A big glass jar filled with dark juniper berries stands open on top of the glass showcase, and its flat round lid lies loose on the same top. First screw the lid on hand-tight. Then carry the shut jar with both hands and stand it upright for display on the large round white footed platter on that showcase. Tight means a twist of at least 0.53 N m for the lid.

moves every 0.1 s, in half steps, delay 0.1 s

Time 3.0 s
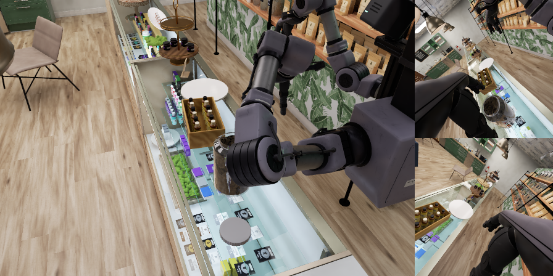C537 R572627579500600500469500595096t515488623i526605624m505606625r484606622l460602603e628639527 L546627468500600500531500405096t515512623i526395624m505394625r484394622l460398603e520605376

hold
B496500505
B485500517
B470499533
B456497548
B447496559
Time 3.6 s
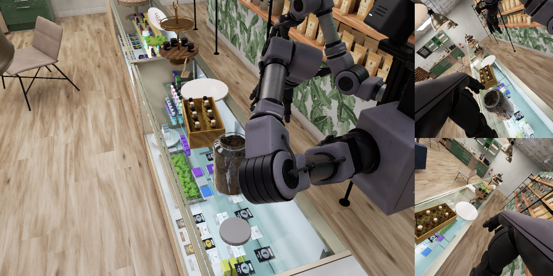C537 R566627567500600500463500593096t515488623i526605624m505606625r484606622l460602603e625638520 L547627455500600500537500407096t515512623i526395624m505394625r484394622l460398603e525605365

B441495566
B440495568
B443496564
B452497554
B463498542
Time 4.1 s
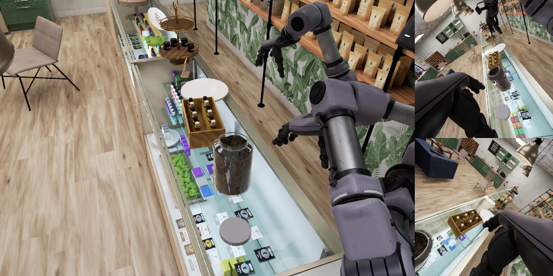C537 R550627520500600500442500581096t515488623i526605624m505606625r484606622l460602603e619638489 L558627406500600500558500419096t515512623i526395624m505394625r484394622l460398603e556605314

B478499525
hold
hold
hold
hold
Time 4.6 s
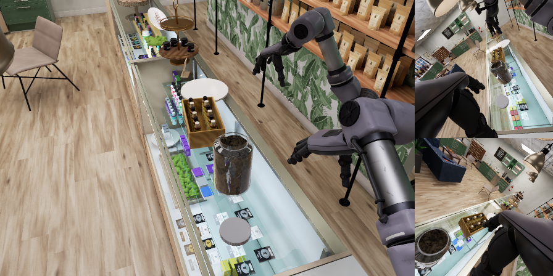C537 R548627507500600500437500578096t515488623i526605624m505606625r484606622l460602603e618639478 L562627394500600500563500422096t515512623i526395624m505394625r484394622l460398603e571605298

hold
hold
hold
R500494500e500494500 L500494500e500494500
R500478500e500478500 L500478500e500478500
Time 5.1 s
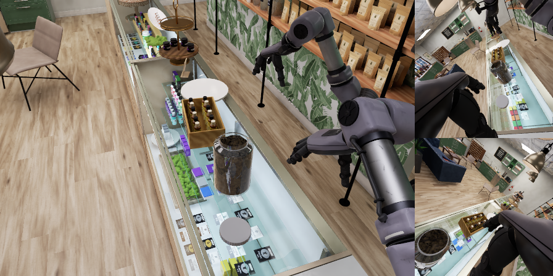C537 R548627507500600500437500578096t515488623i526605624m505606625r484606622l460602603e618639478 L562627394500600500563500422096t515512623i526395624m505394625r484394622l460398603e571605298

R500462500e500462500 L500462500e502462499
R500452500e500452500 L500454500e504452499
R500454500e500452500 L500454500e504452499
R500460500e500460500 L500460500e496460501
R500476500e499476498 L500476500e490476500
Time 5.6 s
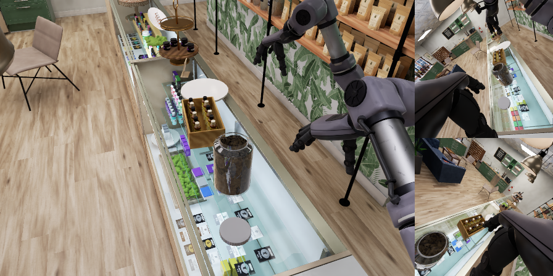C537 R548617507500600500437500578096t515488623i526605624m505606625r484606622l460602603e618629478 L562616394500600500563500422096t515512623i526395624m505394625r484394622l460398603e572595298

hold
R500502500
hold
hold
hold
R497498513503506503500 L505496506504498486500
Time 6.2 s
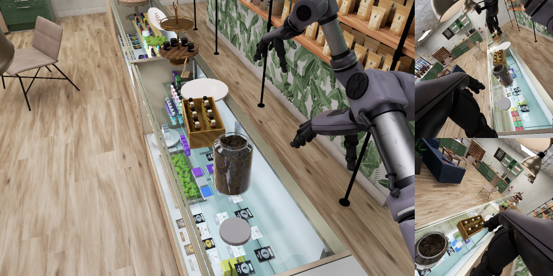C537 R548615507500600500437500578096t515488623i526605624m505606625r484606622l460602603e618626478 L562615394500600500563500422096t515512623i526395624m505394625r484394622l460398603e571592298

R494496528506514508500 L511494514510498471500
R492492540509520511500 L515490519514498457500
R491490549510526512500 L519484520515498446500
R490488563514530517500 L519478523515498436500
R491486572515532521500 L517476524513498430500
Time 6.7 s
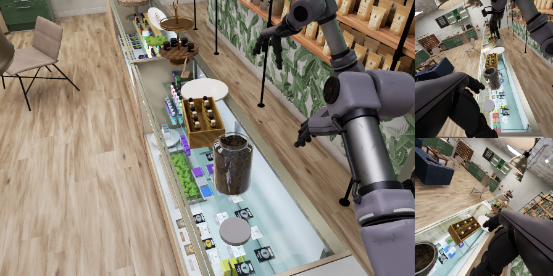C537 R546613515494600506449492585096t515488623i526605624m505606625r484606622l460602603e619625479 L567612398529595509563489423096t515512623i526395624m505394625r484394622l460398603e559600302

R492484579517536524500 L512474524511500429500
R492482582522536526500 L506472523511502429500
R494484585523534528500 L499470524510504427500
R496484583523532531500 L495472525509506428500
R499484578523528531500 L489474527507508432500
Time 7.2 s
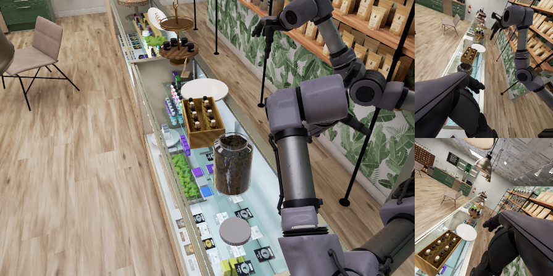C537 R543609537477594526481469593096t515488623i526605624m505606625r484606622l460602603e620624481 L571603405580557518545461420096t515512623i526395624m505394625r484394622l460398603e540620315

R499486571524526529500 L486476527508508437500e465592565
R499488571525522531500 L483478530506508435500e461620597
R497488575526520535500 L479478538507510432500e471624607
R497490575528516537500 L477478545507512430500
R493496568528512537500 L476476546507512430500
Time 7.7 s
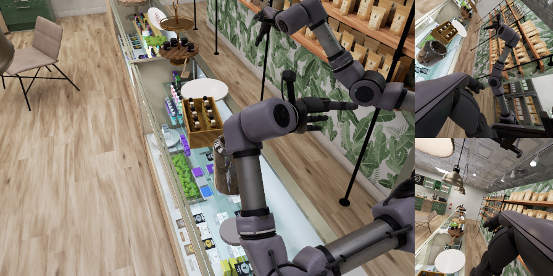C537 R542604558461576552514449585096t515488623i526605624m505606625r484606622l460602603e622626484 L568595413599498512509449415096t515512623i526395624m505394625r484394622l460398603e530648336

R493502560526508538500 L477474550507512430500
R492508553525502537500 L475474554506512428500
R490516544524496535500 L475472554506512428500
R486520540521492535500 L472468554504510427500
R485526533518488534500 L469466551504510427500
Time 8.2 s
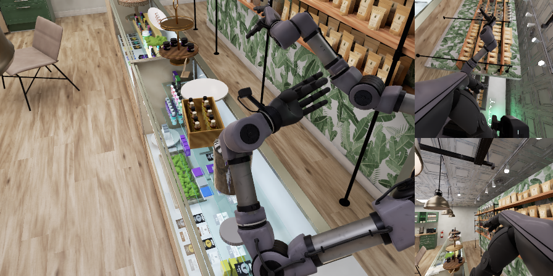C537 R540604574444547568536440572096t515488623i526605624m505606625r484606622l460602603e624633487 L561585425578438499468462413096t515512623i526395624m505394625r484394622l460398603e535675364

R483530524517484533500 L467466545504512429500
R483540517514480530500 L465468539504512429500
R482546512511476530500 L461468535504514427500
R484550506507472528500 L458474527504514429500
R482558500505468525500 L450476521503516431500
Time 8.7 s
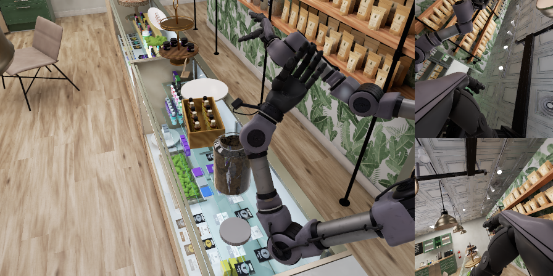C537 R534612580423519562542442570096t515488623i526605624m505606625r484606622l460602603e627641490 L549575437522403490443496418096t515512623i526395624m505394625r484394622l460398603e551690389

R481570492504466517500 L445484514504518429500
R482578484505464512500 L442494508504518429500
R484582477504464505500 L439508501505514431500
R483582473506466498500 L432518496507508430500
R486578467509466495500 L431532495504500429500
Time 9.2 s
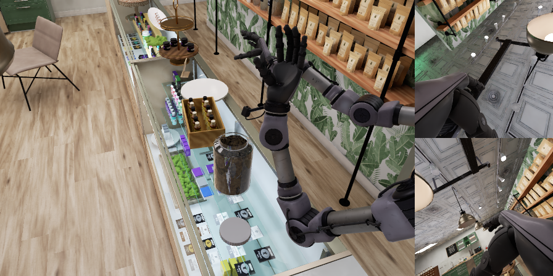C537 R529630576406505535526445579096t515488623i526605624m505606625r484606622l460602603e631653491 L531572440457411487442538428096t515512623i526395624m505394625r484394622l460398603e568695405

R491578464511466494500 L430546490500498428500
R497576458508464494500 L435562486500500428500
R502572455503462497500 L440574487503508428500
R510568456496458498500 L451584491507514430500
R514568455489456499500 L460590492511516431500
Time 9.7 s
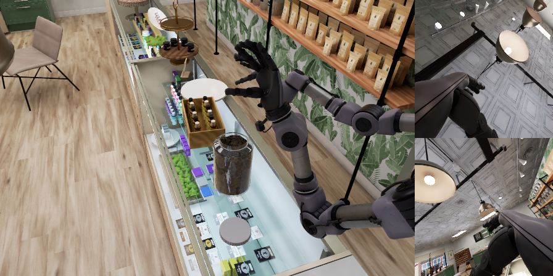C537 R526650564400507503498439579096t515488623i526605624m505606625r484606622l460602603e636663491 L512588438411456488476568430096t515512623i526395624m505394625r484394622l460398603e579696413

R519564456483454496500 L467596494515518430500
R523560458481456492500 L474598493515518430500
R527556460478456489500 L482604494515518430500
R531556462477458485500 L491608495515516430500
R536552468479460481500 L499612496517514429500
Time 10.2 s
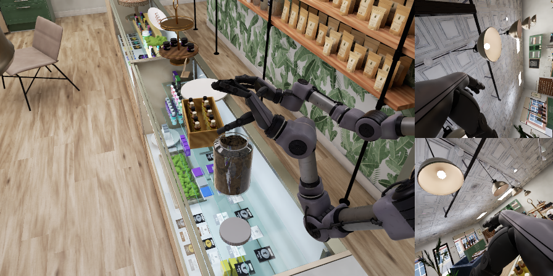C537 R532667551408509463463452579096t515488623i526605624m505606625r484606622l460602603e642669492 L503616437402518503513580441096t515512623i526395624m505394625r484394622l460398603e581699410

R538548471481464477500 L505610496514512429500
R542544476482466471500 L512612493513508427500
R546542480482468468500 L520612489510506427500
R544534487486472470500 L524608485507502430500
R539528494489478470500 L525600480502498433500
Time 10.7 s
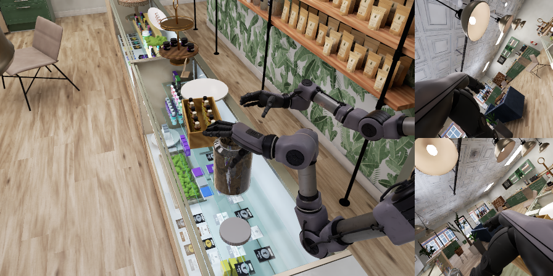C537 R543681542428518433430479568096t515488623i526605624m505606625r484606622l460602603e646670495 L506648436434573518556564448096t515512623i526395624m505394625r484394622l460398603e576703398

R534520498491484474500 L524586475499494442500
R530514499494488479500 L520564474496492454500
R521510501497492487500 L514538483496494470500
R508504501 L506516492
hold
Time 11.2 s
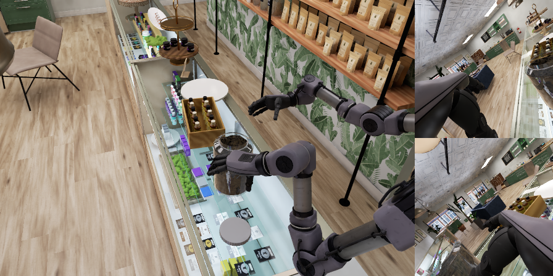C537 R553687541443526422419499559096t515488623i526605624m505606625r484606622l460602603e648668499 L514669430472595516581532451096t515512623i526395624m505394625r484394622l460398603e568704383

R500500500500500500500
hold
hold
L498498501
R498498501
L500500503
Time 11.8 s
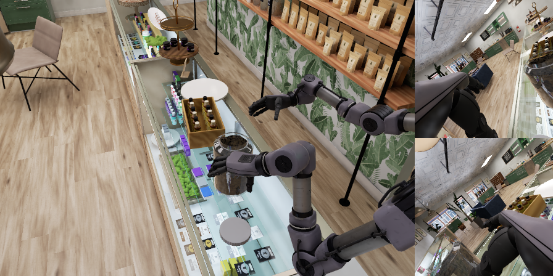C537 R553687541443526422419500559096t515488623i526605624m505606625r484606622l460602603e648667499 L514669430473595516582531451096t515512623i526395624m505394625r484394622l460398603e568704383

hold
hold
hold
Li500499500
Lt500505498i501493497m500497498r500499500
Lt500514494i502485492m500489494r499493496l499497498
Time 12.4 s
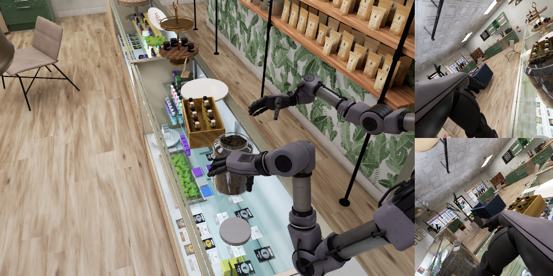C537 R552687541443526422419500559096t515488623i526605624m505606625r484606622l460602603e647667499 L514669430473595516582531451096t515512623i526394624m505394625r484394622l460398603e568704384

Lt500520489i502478485m500484489r498485490l498489492
Lt500519487i502480485m500478483r498478484l496482485
Li502487486r498484488l496482483
Lt500506494m500490492
Lr499495495
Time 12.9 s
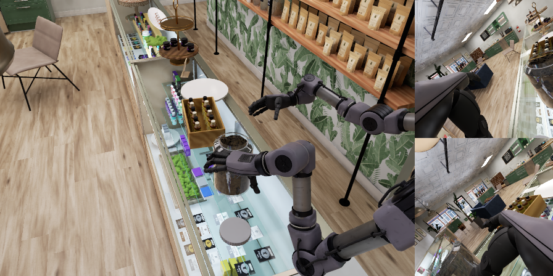C537 R552687541443526422419500559096t515488623i526605624m505606625r484606622l460602603e647667499 L514669430473595516581531451096t515535609i529370608m505370608r482372607l457381590e568704384

Li500499499m500499499l499496495
Ri500501500
Rt500495498i501507497m500503498r500501500
Rt500486493i502515492m500511493r499507496l499503498
Rt500480488i503523484m500520487r498516490l498509494
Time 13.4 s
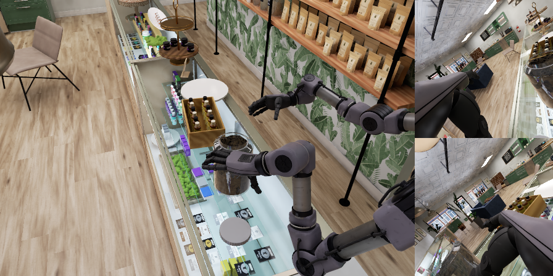C537 R552687541443526422419500559096t515487623i526606624m505607625r484607622l460602603e647667499 L514670430473595516581531451096t515538607i529368604m505367605r481367602l455375582e568704384

Rt500481486i502521482m500520485r498522484l496517486
Rt500488490m500512490r498515488l496518484
Rm500508492
Rt500496497r499505495
Rm500503498l499504495
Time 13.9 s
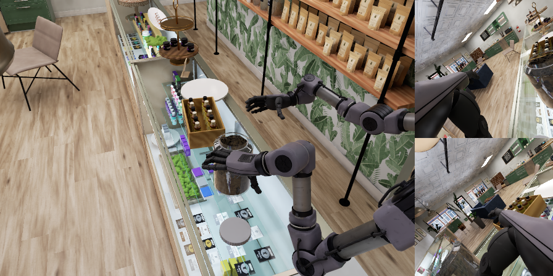C537 R552687541443526422419500559096t515464608i529631605m505631607r482629606l456621588e647667499 L514670430473595516581531451096t515538607i529368604m505367605r481367602l455375582e568704384

R497502497 L500504500t500499500i500503503m500502502r500503503l501502503
R492506491r500501499l499503496 L503520503t500497502i499505505m500505505r501506505l501504506
R486510483 L505542506t500496503i499505505r501506505l501505506
R484514477500500497500 L506560511500500497500t500495504i499505505m500505505r501505505l501504505
R479518471 L507576512498500494500t500495503i499505504m500505504r500504504l501504504
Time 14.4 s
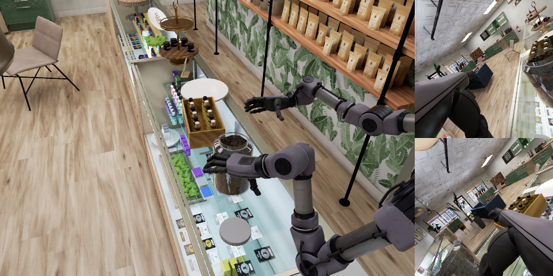C537 R551688539443526422419500559096t515463608i529632604m505634605r481633602l455625582e647668498 L514674431473595516582531451096t515535609i529372609m505371610r482372607l456379587e572706382

R472520463 L509592514495500494500t500499501i500501501m500501500
R470520460 L510602515494500492500t500494504i500505503m500503501r500502501l500501501
R470522457 L510610518493500488500t500499501i500502501m500502501
R471520459 L508606516490500485500t500497502i500503502
R471516462 L507598515490500485500t500502499i500499500m500500501r500499500
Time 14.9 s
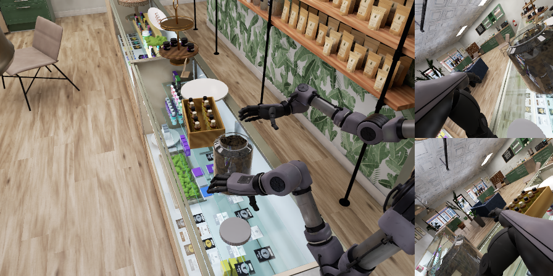C537 R544693530444527422419501559096t515463608i529632604m505634605r481633602l455625582e643673491 L517699435481598511584522450096t515529613i528378613m505376613r482377610l457382591e589713378

R475514463 L506594513490500485500t500501500m500500501r500499500
R478512467 L503580510493500488500r500501500
R482510471 L504570507494500489500r500501500
R484506474 L502558506494500492500
R488506479 L501548504
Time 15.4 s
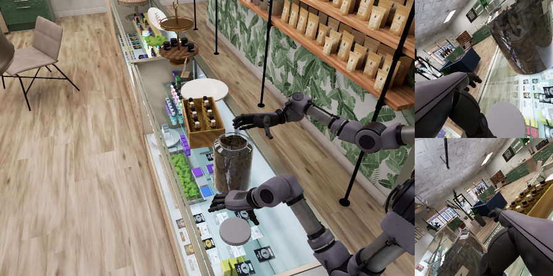C537 R538696520444527422419501559096t515463608i529632604m505634605r481633602l455625582e640677484 L518722438493600503585507449096t515530613i528377613m505376614r482377611l457382591e595714376

R489506483498500501500 L501538502
R493504488 L503528500
R496502493 L501514502
R499500498
hold
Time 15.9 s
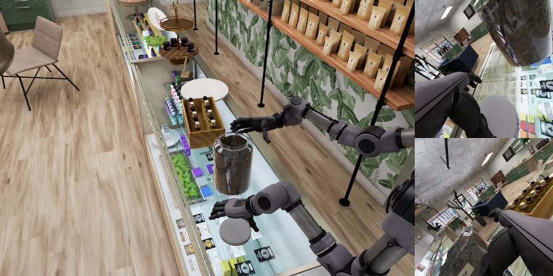C537 R535698516443526422419501559096t515463608i529632604m505634605r481633602l455625582e639678481 L519731438495600501586505448096t515530613i528377613m505376614r482377610l457382591e598714375

hold
L500520500t500499502i500504502m500503502r500502502l500502502
L500538500t500495504i499506505m500505504r500504504l501504504
L500546500i499505504m500505504r501505504l501504504
L500544500i499505504m500505504r501506504l501505504
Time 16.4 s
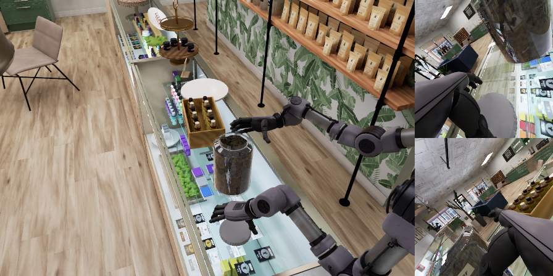C537 R535698516443526422419501559096t515463608i529632604m505634605r481633602l455625582e639678482 L519736438495600501586505448096t515527616i527381617m505380617r482380613l457385593e599715374

L500532500i499507504m500506504r501506504l501505504
L500520500t500499500i499507504m500506503r501506503l501505503
L500510500t500498500i499507504m500506503r501505503l501505503
Lt500499500i499506503m500505503r501505503l501504503
Lt500496501i499506503m500505503r500504503l501504503
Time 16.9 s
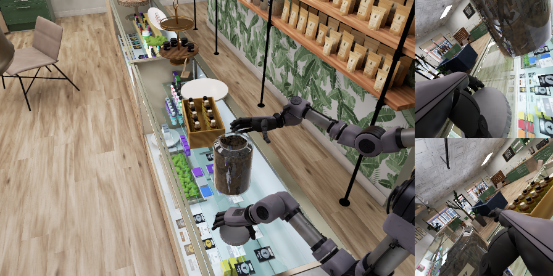C537 R535698516443526422419501559096t515463608i529632604m505634605r481633602l455625582e639678482 L519743438495600501586505448096t515523618i526391623m505389623r483389619l459393599e600715372

Lt500495502i499505502m500505502r500505502l501503503
Lm500505501r501506501l501504503
Lt500499500i500499499m500505500
Li500499500m500505500r500504500l501504502
Lt500493502i500503501m500502500r500504500l501504502
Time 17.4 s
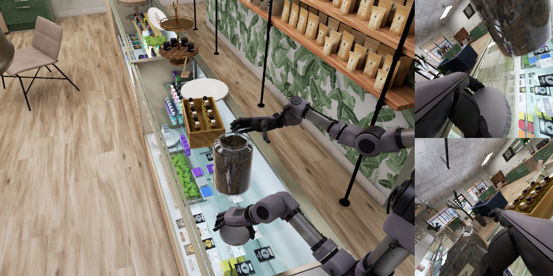C537 R535698516443526422419501559096t515463608i529632604m505634605r481633602l455625582e639678482 L519742438495600501586505448096t515520619i526395624m505396625r484397621l460399604e600715372

Lt500479506i499511503m500505501
Lt500467506i499517504m500509501
Lt500467505i499519504m500512501r500507501
Lt500468504i499519504m500514501l500501501
Li499520504r501508502
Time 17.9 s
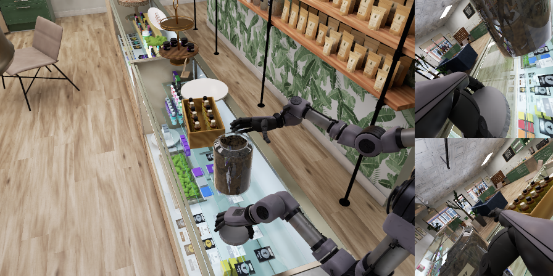C537 R535698516443526422419501559096t515463608i529632604m505634605r481633602l455625582e639678482 L519742438495600501586505448096t515515621i526395624m505394625r484398621l461402605e600715372

L500502500500500500500i499520504
L500498500i499520504
L500486500
L500470500
L498446501
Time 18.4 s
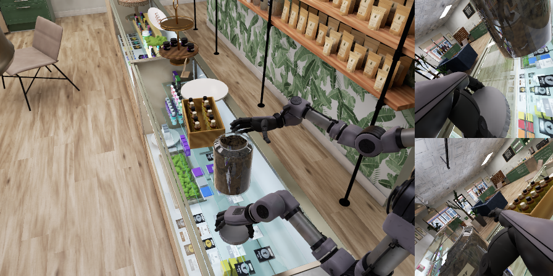C537 R535698516443526422419501559096t515463608i529632604m505634605r481633602l455625582e639678482 L519740438495600501586505448096t515515621i526395624m505394625r484398622l462404606e600715373

L500426503t500470504r500507501
L501410507
L500398513500498500500
L498394517499496498500
L498392523499492498500
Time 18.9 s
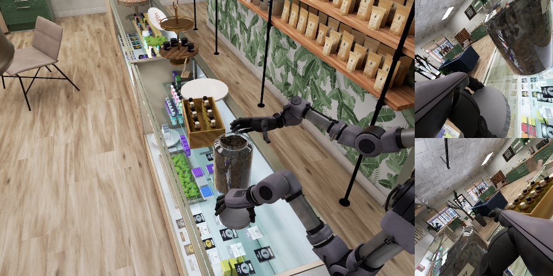C537 R535698516443526422419501559096t515463608i529632604m505634605r481633602l455625582e639678482 L519718440495600502586505449096t515515622i526395624m505394625r484398622l462404606e595713380

L497392528499486498500
L499396537500482497500
L500398547500476497500
L497404557499470498500t500471503m500516502
L498412567499464498500
